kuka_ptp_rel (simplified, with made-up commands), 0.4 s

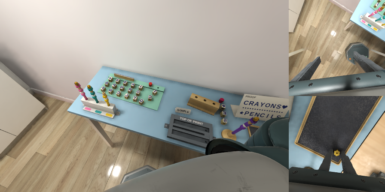R joints 77 137 -122 126 -108 52 -83, 33 -619 24, 0 0 -100, -97 26 0, 32. L joints 116 77 -86 117 -70 113 -135, 424 456 390, 0 0 -100, 0 -100 0, 128. Torso joints 842. Base. Camera 121 -26 651, 57 -21 -80, -35 -94 0

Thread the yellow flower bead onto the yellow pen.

R: PTP_REL {A1 0.02, A2 -0.06, A3 -0.11, A4 0.03, A5 -0.14, A6 0.04, A7 0.18}
R: GRIP(15.4)
